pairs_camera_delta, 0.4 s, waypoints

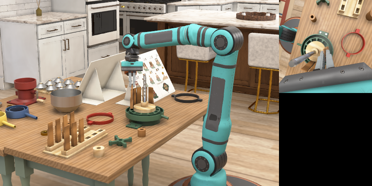R -38 -43 2309, 0 100 -5, -100 0 1, 6. Camera 798, 0 -96 -28

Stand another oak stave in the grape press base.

position x=+0 y=+4 z=+1 grip=-6
